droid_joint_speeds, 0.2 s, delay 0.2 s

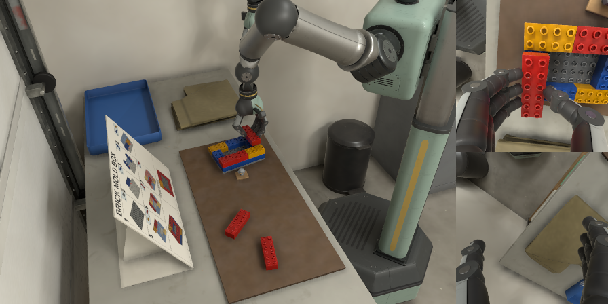R joints 127 -1 -120 78 -69 42 77, 559 23 233, 0 0 -100, 0 100 0, 126, tips 0 -75 145, 23 74 147, 0 74 147, -23 74 147. L joints -38 135 19 126 -49 13 28, 417 330 78, -3 0 -100, 57 82 -2, 25, tips 0 24 144, 23 -20 147, 0 -19 146, -23 -19 146. Torso joints 671. Base. Camera -160 1326 938, 43 -64 -64, -85 -52 -6

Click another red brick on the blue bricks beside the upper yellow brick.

[0.00, 0.00, 0.00, 0.00, 0.00, 0.00, 0.00, 0.00, 0.000, 0.000, 0.000, 0.000, 0.000, 0.000, 0.000, 0.000, 0.000, 0.000, 0.000, 0.000, -0.09, 0.01, 0.00, -0.03, 0.05, -0.06, 0.00, 0.92, 0.000, 0.000, 0.000, 0.000, 0.000, 0.000, 0.000, 0.000, 0.000, 0.000, 0.000, 0.000, 0.000, 0.000, 0.000, 0.00]
